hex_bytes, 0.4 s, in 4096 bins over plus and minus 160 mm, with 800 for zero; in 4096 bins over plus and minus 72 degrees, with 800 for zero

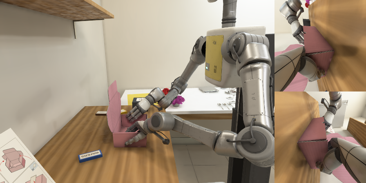R -58 443 1075, -78 62 -3, -16 -24 -96, 10, tips 17 39 132, 24 64 133, 6 66 134, -11 68 132. L -69 461 843, -79 61 -3, 2 -2 -100, 4, tips 17 -39 133, 24 -59 134, 6 -60 134, -11 -61 131. Base. Camera 489, -1 25 97, 100 5 0

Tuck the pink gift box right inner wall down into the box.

7F18078037C5806834FFB8008008008088178098008008008017E97F1800800800800800800FFF7FF7FA80C800800800800800800800800800800800800
